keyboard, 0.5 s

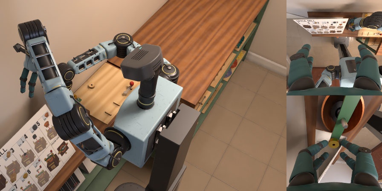R -246 1401 1066, -6 95 -30, 98 0 -21, 30, tips 18 -22 131, 19 23 131, -19 23 131, -19 -23 131. L -274 989 891, 0 100 0, 51 0 86, 112, tips 19 66 131, 19 -66 131, -19 -66 131, -19 66 131. Base. Camera 1572, 7 76 65, 100 -9 0

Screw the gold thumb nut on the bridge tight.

R> d5 q18 x7 thumb 0 -3 0 middle 0 -2 0 ring 0 1 0
